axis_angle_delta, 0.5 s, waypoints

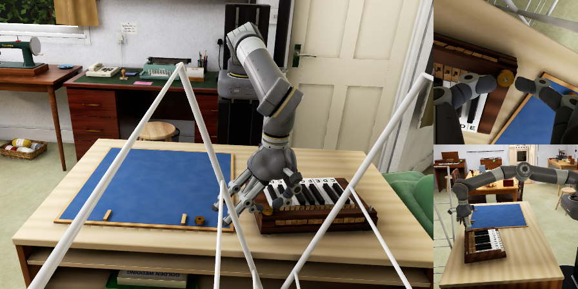R 824 46 66, 0 0 -100, 39 -92 0, 25, tips 0 -25 158, 30 125 157, 0 23 161, -30 125 157. Base. Camera 1553 -67 570, -91 -3 -42, -4 100 3

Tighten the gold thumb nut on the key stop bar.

position: 0.1 0.0 -0.1; rotation: -0.09 -0.32 0.94 0.1; gripper: 1.4; thumb: 0.0 0.5 0.0; index: 0.0 0.0 0.0; middle: 0.0 -0.6 0.0; ring: 0.0 0.0 0.0
base: 0.0 0.0 0.0
